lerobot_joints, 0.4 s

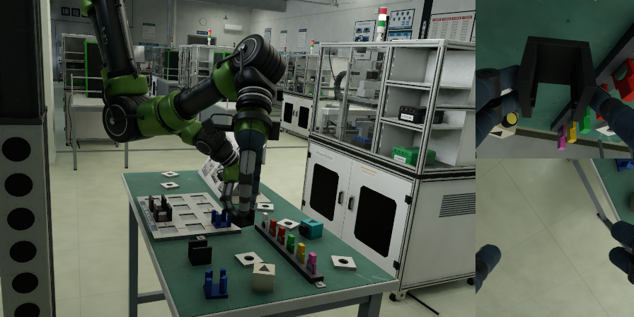R joints 54 9 112 -35 -98 -130, 288 -619 303, 0 0 -100, 46 89 0, 90, tips 0 -54 146, 12 53 147, -12 53 147. L joints -48 13 67 -36 -46 -92, 477 -185 91, 10 -39 -91, 97 25 0, 47, tips 0 32 145, 12 -32 146, -12 -32 147. Torso joints 816. Base. Camera 16 -1213 530, 38 89 -24, 93 -37 7
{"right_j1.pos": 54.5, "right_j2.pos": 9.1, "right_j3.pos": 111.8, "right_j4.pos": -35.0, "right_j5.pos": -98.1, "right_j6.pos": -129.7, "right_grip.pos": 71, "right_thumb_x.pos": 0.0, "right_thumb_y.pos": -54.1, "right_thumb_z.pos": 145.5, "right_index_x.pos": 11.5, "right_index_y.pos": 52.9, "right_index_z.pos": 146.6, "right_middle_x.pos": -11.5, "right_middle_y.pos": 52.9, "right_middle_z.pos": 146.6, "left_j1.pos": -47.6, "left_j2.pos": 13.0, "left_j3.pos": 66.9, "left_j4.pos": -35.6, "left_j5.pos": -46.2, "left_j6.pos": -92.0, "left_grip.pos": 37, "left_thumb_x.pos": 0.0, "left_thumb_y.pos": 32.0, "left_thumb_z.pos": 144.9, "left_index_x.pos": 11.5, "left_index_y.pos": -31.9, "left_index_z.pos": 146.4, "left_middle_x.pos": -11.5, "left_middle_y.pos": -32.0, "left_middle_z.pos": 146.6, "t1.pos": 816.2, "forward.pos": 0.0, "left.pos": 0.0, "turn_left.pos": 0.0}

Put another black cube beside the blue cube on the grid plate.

{"right_j1.pos": 54.5, "right_j2.pos": 9.2, "right_j3.pos": 111.6, "right_j4.pos": -35.0, "right_j5.pos": -98.0, "right_j6.pos": -129.6, "right_grip.pos": 71, "right_thumb_x.pos": 0.0, "right_thumb_y.pos": -54.5, "right_thumb_z.pos": 145.4, "right_index_x.pos": 11.5, "right_index_y.pos": 53.2, "right_index_z.pos": 146.6, "right_middle_x.pos": -11.5, "right_middle_y.pos": 53.2, "right_middle_z.pos": 146.6, "left_j1.pos": -34.6, "left_j2.pos": -2.1, "left_j3.pos": 89.2, "left_j4.pos": -15.0, "left_j5.pos": -43.6, "left_j6.pos": -124.3, "left_grip.pos": 26, "left_thumb_x.pos": 0.0, "left_thumb_y.pos": 19.3, "left_thumb_z.pos": 142.5, "left_index_x.pos": 11.5, "left_index_y.pos": -20.9, "left_index_z.pos": 144.4, "left_middle_x.pos": -11.5, "left_middle_y.pos": -21.0, "left_middle_z.pos": 144.6, "t1.pos": 816.3, "forward.pos": -0.2, "left.pos": -0.1, "turn_left.pos": 0.0}
